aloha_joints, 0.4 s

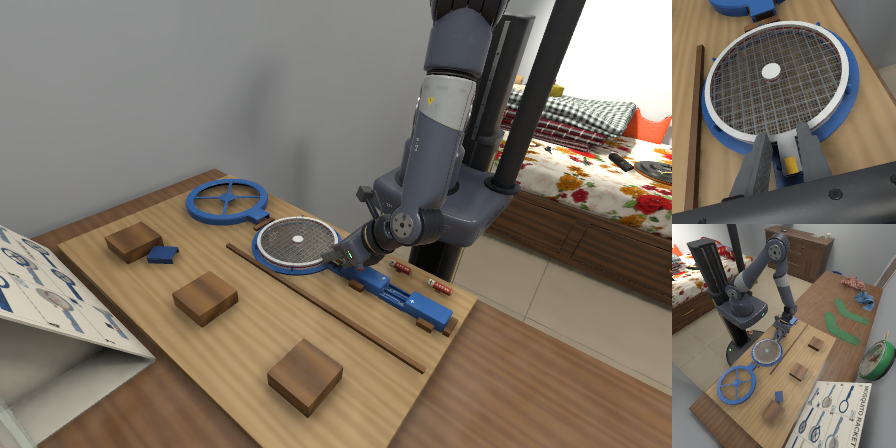R joints -23 52 108 -56 57 -22, 396 -25 49, 4 -73 -68, -100 -5 0, 27. Torso joints 502. Camera 854 336 528, -65 -51 -57, -65 76 6
[-0.400, 0.903, 1.889, -0.977, 0.987, -0.389, 0.24, 0.502]

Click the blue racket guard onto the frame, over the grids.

[-0.286, 0.831, 1.947, -1.069, 0.965, -0.420, 0.51, 0.502]
